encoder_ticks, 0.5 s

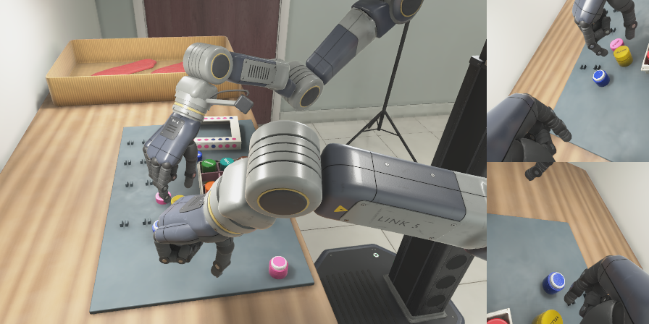R joints -16 56 -19 57 24 -74 -11, 611 97 70, 0 0 -100, 71 70 0, 25, tips 15 19 125, 15 74 125, 7 44 74, -10 40 66, -22 39 59. L joints 56 71 -68 73 84 -72 -31, 583 305 111, 0 -1 -100, -76 65 0, 24, tips 15 -20 124, 15 -74 125, 7 -44 74, -10 -41 66, -21 -39 60. Torso joints 520. Base. Camera 591 648 513, -15 -80 -57, -99 17 3
1867,2682,1826,2697,2323,1211,1920,25,15,19,125,15,74,125,7,44,74,-10,40,66,-22,39,59,2689,2861,1277,2875,3004,1226,1692,24,15,-20,124,15,-74,125,7,-44,74,-10,-41,66,-21,-39,60,520,0,0,2048

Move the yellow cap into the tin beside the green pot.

1867,2669,1826,2685,2322,1232,1912,24,15,20,125,15,73,125,7,44,74,-10,40,66,-21,39,60,2688,2861,1277,2875,3004,1226,1691,24,15,-20,124,15,-73,125,7,-44,74,-10,-41,66,-21,-39,60,520,0,0,2048
